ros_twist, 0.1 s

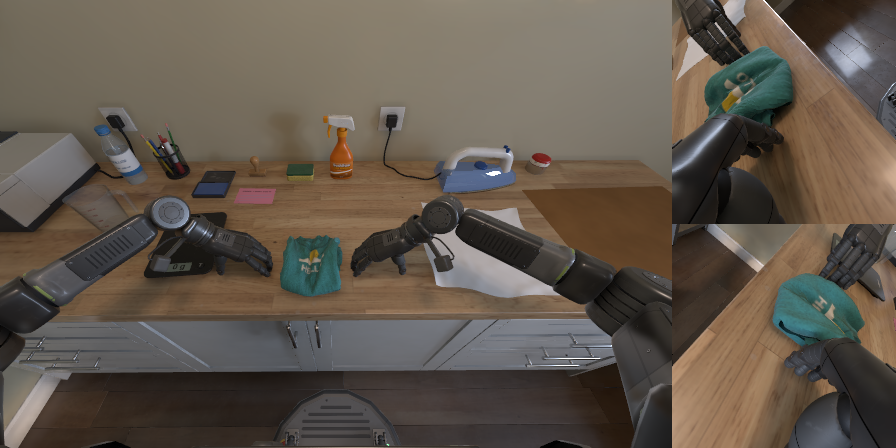R 408 -109 927, 1 0 -100, 0 100 0, 96, tips 15 -12 123, 21 106 124, 4 107 126, -13 107 121, -28 104 102. L 407 233 928, 0 0 -100, 0 100 0, 96, tips 15 13 123, 21 -106 124, 4 -106 126, -12 -107 122, -28 -104 102. Base. Head 0 48. Camera 71 1 1481, 67 0 -74, 0 -100 0

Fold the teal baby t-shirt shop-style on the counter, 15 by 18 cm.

right_twist: {linear: {x: 0.008, y: 0.004, z: 0.031}, angular: {x: 0.00, y: 0.00, z: 0.00}}
right_gripper: {position: 0.094}
right_thumb: {thumb_x: 0.000, thumb_y: 0.094, thumb_z: 0.012}
right_index: {index_x: 0.001, index_y: -0.083, index_z: 0.014}
right_middle: {middle_x: 0.000, middle_y: -0.032, middle_z: 0.000}
right_ring: {ring_x: 0.000, ring_y: -0.042, ring_z: 0.001}
right_little: {little_x: -0.002, little_y: -0.015, little_z: 0.007}
left_twist: {linear: {x: 0.010, y: 0.004, z: 0.028}, angular: {x: 0.00, y: 0.00, z: 0.00}}
left_gripper: {position: 0.096}
left_thumb: {thumb_x: 0.000, thumb_y: -0.032, thumb_z: 0.002}
left_index: {index_x: 0.001, index_y: 0.026, index_z: 0.005}
left_middle: {middle_x: -0.001, middle_y: 0.033, middle_z: 0.001}
left_ring: {ring_x: 0.000, ring_y: 0.031, ring_z: 0.000}
left_little: {little_x: -0.001, little_y: 0.022, little_z: 0.010}
cmd_vel: {linear: {x: 0.000, y: 0.000}, angular: {z: 0.00}}
head: {pan: 0.00, tilt: 0.00}
